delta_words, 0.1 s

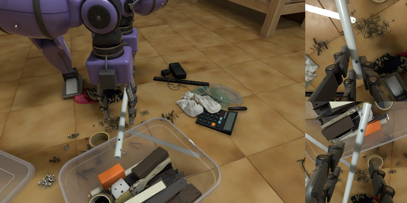R -95 346 384, 0 100 0, -100 0 -2, 56. L -101 390 632, -1 100 0, -100 -1 -3, 16. Camera 628, -1 64 77, 100 2 0

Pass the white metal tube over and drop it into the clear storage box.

R down 11 L right 0 tipaway 0 close 16
